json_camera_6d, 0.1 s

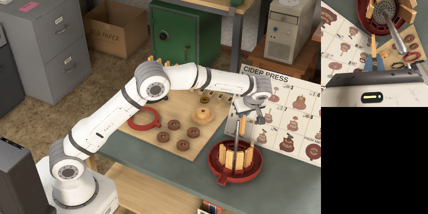R 309 25 1652, -9 40 91, -95 23 -19, 11. Base. Camera 1303, -5 -76 -65
{"arm": {"position": [0.309, 0.025, 1.652], "rotation": [0.287, 0.888, -0.358, -0.954, 0.231, -0.190], "gripper": 0.011}, "base": [0.000, 0.000, 0.000]}

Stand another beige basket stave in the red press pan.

{"arm": {"position": [0.330, 0.064, 1.633], "rotation": [0.360, 0.869, -0.341, -0.925, 0.284, -0.254], "gripper": 0.000}, "base": [0.000, 0.000, 0.000]}
